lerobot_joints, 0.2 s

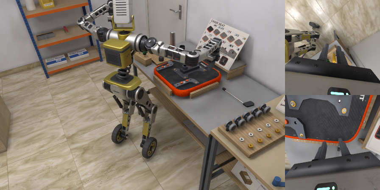R joints 123 98 -123 89 -90 90 92, 320 -564 163, 1 7 -100, 99 -17 -1, 38. L joints 96 78 -66 121 108 -115 -32, 317 332 332, 0 0 -100, 98 18 0, 26. Torso joints 392. Base. Camera -1185 -997 1127, 63 46 -62, 54 -84 -7
{"right_j1.pos": 123.3, "right_j2.pos": 97.7, "right_j3.pos": -123.3, "right_j4.pos": 88.5, "right_j5.pos": -90.0, "right_j6.pos": 89.9, "right_j7.pos": 91.9, "right_grip.pos": 35, "left_j1.pos": 96.3, "left_j2.pos": 77.9, "left_j3.pos": -65.6, "left_j4.pos": 121.2, "left_j5.pos": 108.0, "left_j6.pos": -115.0, "left_j7.pos": -32.3, "left_grip.pos": 23, "t1.pos": 392.4, "forward.pos": 0.0, "left.pos": 0.0, "turn_left.pos": 0.0}

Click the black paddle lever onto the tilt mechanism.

{"right_j1.pos": 119.1, "right_j2.pos": 95.3, "right_j3.pos": -127.4, "right_j4.pos": 79.7, "right_j5.pos": -88.6, "right_j6.pos": 81.3, "right_j7.pos": 90.7, "right_grip.pos": 31, "left_j1.pos": 96.3, "left_j2.pos": 77.9, "left_j3.pos": -65.7, "left_j4.pos": 121.2, "left_j5.pos": 108.0, "left_j6.pos": -115.0, "left_j7.pos": -32.3, "left_grip.pos": 23, "t1.pos": 392.4, "forward.pos": 0.0, "left.pos": 0.0, "turn_left.pos": 0.0}
